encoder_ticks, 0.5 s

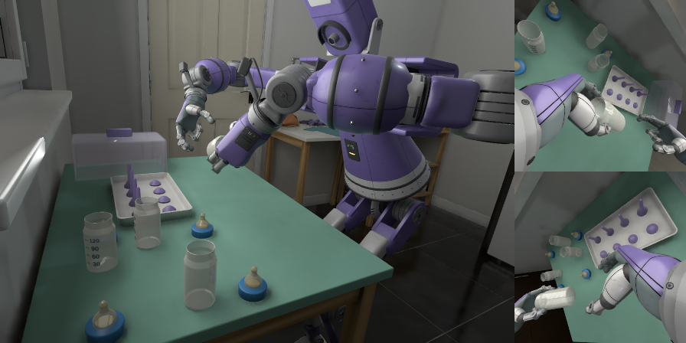R joints 132 66 -103 112 -64 47 -87, 497 -113 979, -17 93 -33, 61 -16 -78, 77, tips 15 1 124, 23 93 126, 6 94 125, -10 40 66. L joints 124 61 -92 113 107 -49 103, 503 76 985, -16 -93 -34, -62 -17 76, 44, tips 15 -17 124, 23 -77 125, 6 -76 125, -10 -43 56. Torso joints 354. Base. Camera 750 676 1142, -46 -83 -30, -88 47 7
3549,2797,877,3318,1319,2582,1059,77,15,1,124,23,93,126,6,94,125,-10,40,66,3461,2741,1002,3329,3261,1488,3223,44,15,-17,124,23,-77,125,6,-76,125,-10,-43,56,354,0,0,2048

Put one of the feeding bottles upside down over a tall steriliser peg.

3498,2820,894,3369,1402,2471,1169,72,15,4,125,23,91,126,6,90,125,-10,40,66,3403,2758,1009,3397,3286,1639,3400,30,16,-34,121,23,-69,124,6,-67,123,-10,-43,56,355,0,0,2048
